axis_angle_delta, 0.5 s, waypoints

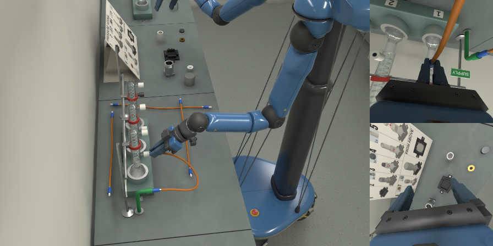R 485 -666 1086, 37 -10 -92, -80 -54 -26, 94. L 614 281 989, 76 0 -65, 0 100 0, 13. Base. Camera 646 1376 2213, -10 -71 -70, -99 13 1

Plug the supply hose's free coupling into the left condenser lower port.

right position: 0.6 0.0 -0.3; rotation: -0.03 1.00 0.01 0.3
left position: -0.4 0.0 0.3; rotation: 0.37 0.89 0.26 0.8; gripper: 0.0
base: 0.2 0.0 -0.2
